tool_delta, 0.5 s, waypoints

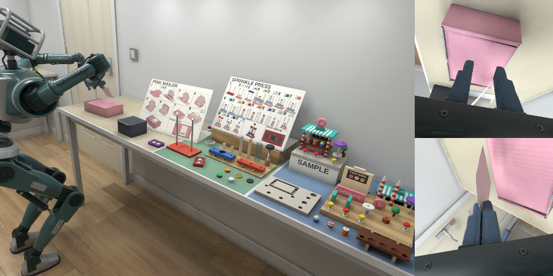R -639 415 1731, 6 66 75, -40 70 -58, 0. L -745 457 1835, 42 86 -27, 54 0 84, 29. Base. Camera 600, 3 39 92, 100 -7 0

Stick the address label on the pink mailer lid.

R482493515501499499499 L500500500500500500500
